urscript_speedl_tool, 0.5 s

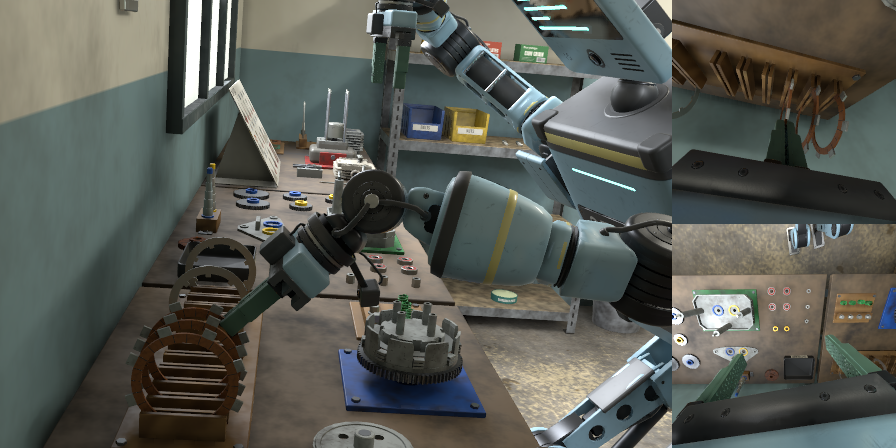R 101 72 1440, 0 100 0, 27 0 -96, 110. L -88 322 823, -70 71 -4, 5 0 -100, 2. Base. Camera 434, 2 24 97, 100 -8 0

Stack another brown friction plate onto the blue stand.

speedl(in_tool([0.000, 0.000, 0.000, 0.00, 0.00, 0.00]), a=5) # right
rq_move(0) # right
speedl(in_tool([-0.035, 0.004, -0.093, 0.14, 0.05, -0.10]), a=5) # left
rq_move(255) # left
set_base([0.000, 0.000, 0.000])
